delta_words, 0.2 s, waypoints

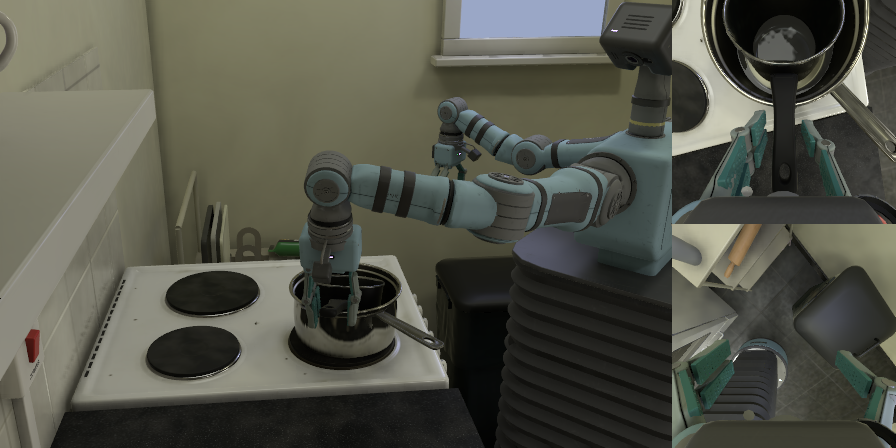R 297 631 1790, 0 100 0, 63 0 77, 120. L -6 524 956, 2 98 18, 99 1 -16, 45. Camera 1546, 0 37 93, 100 0 0

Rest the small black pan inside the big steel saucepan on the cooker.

R right 0 L up 1 tipaway 0 open 7
